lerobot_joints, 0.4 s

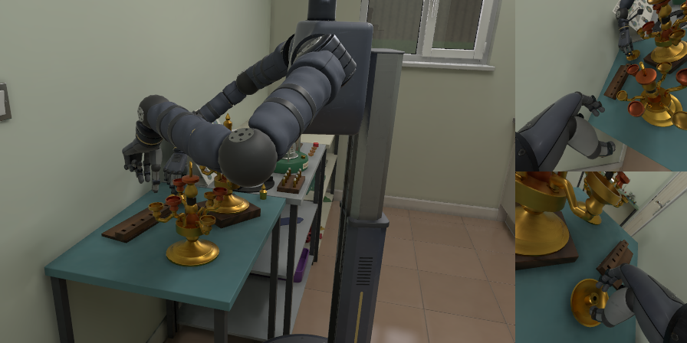R joints 51 54 -90 62 134 -47 -101, 482 -358 49, 0 0 -100, 22 97 0, 36, tips 15 21 124, 24 72 125, 6 73 125, -10 40 66, -21 39 60. L joints 49 56 -59 117 70 -58 -4, 468 155 274, 1 0 -100, -55 84 0, 58, tips 15 -10 125, 23 -83 126, 6 -83 125, -10 -40 66, -22 -39 59. Torso joints 851. Base. Camera 223 1152 656, -2 -94 -33, -100 1 3
{"right_j1.pos": 51.2, "right_j2.pos": 54.4, "right_j3.pos": -90.5, "right_j4.pos": 61.5, "right_j5.pos": 133.9, "right_j6.pos": -47.2, "right_j7.pos": -101.4, "right_grip.pos": 37, "right_thumb_x.pos": 15.3, "right_thumb_y.pos": 21.5, "right_thumb_z.pos": 124.4, "right_index_x.pos": 23.7, "right_index_y.pos": 72.1, "right_index_z.pos": 125.3, "right_middle_x.pos": 6.0, "right_middle_y.pos": 72.5, "right_middle_z.pos": 125.3, "right_ring_x.pos": -10.0, "right_ring_y.pos": 40.0, "right_ring_z.pos": 65.9, "right_little_x.pos": -21.1, "right_little_y.pos": 38.9, "right_little_z.pos": 59.6, "left_j1.pos": 48.8, "left_j2.pos": 56.2, "left_j3.pos": -59.3, "left_j4.pos": 117.2, "left_j5.pos": 70.2, "left_j6.pos": -58.1, "left_j7.pos": -3.5, "left_grip.pos": 61, "left_thumb_x.pos": 15.0, "left_thumb_y.pos": -9.9, "left_thumb_z.pos": 124.7, "left_index_x.pos": 23.4, "left_index_y.pos": -83.5, "left_index_z.pos": 125.7, "left_middle_x.pos": 6.4, "left_middle_y.pos": -82.9, "left_middle_z.pos": 125.0, "left_ring_x.pos": -10.0, "left_ring_y.pos": -40.0, "left_ring_z.pos": 66.1, "left_little_x.pos": -21.7, "left_little_y.pos": -38.9, "left_little_z.pos": 59.3, "t1.pos": 850.6, "forward.pos": 0.0, "left.pos": 0.0, "turn_left.pos": 0.0}

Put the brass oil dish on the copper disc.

{"right_j1.pos": 48.9, "right_j2.pos": 51.6, "right_j3.pos": -89.0, "right_j4.pos": 56.9, "right_j5.pos": 134.8, "right_j6.pos": -47.8, "right_j7.pos": -104.1, "right_grip.pos": 37, "right_thumb_x.pos": 15.7, "right_thumb_y.pos": 20.7, "right_thumb_z.pos": 124.3, "right_index_x.pos": 23.7, "right_index_y.pos": 72.0, "right_index_z.pos": 125.4, "right_middle_x.pos": 6.0, "right_middle_y.pos": 72.3, "right_middle_z.pos": 125.2, "right_ring_x.pos": -10.0, "right_ring_y.pos": 40.0, "right_ring_z.pos": 65.9, "right_little_x.pos": -20.8, "right_little_y.pos": 38.9, "right_little_z.pos": 59.7, "left_j1.pos": 48.8, "left_j2.pos": 56.2, "left_j3.pos": -59.3, "left_j4.pos": 117.2, "left_j5.pos": 70.2, "left_j6.pos": -58.1, "left_j7.pos": -3.5, "left_grip.pos": 61, "left_thumb_x.pos": 15.0, "left_thumb_y.pos": -9.9, "left_thumb_z.pos": 124.8, "left_index_x.pos": 23.4, "left_index_y.pos": -83.4, "left_index_z.pos": 125.8, "left_middle_x.pos": 6.4, "left_middle_y.pos": -82.8, "left_middle_z.pos": 125.0, "left_ring_x.pos": -10.0, "left_ring_y.pos": -40.0, "left_ring_z.pos": 66.2, "left_little_x.pos": -21.5, "left_little_y.pos": -38.9, "left_little_z.pos": 59.4, "t1.pos": 850.5, "forward.pos": 0.0, "left.pos": 0.0, "turn_left.pos": 0.0}
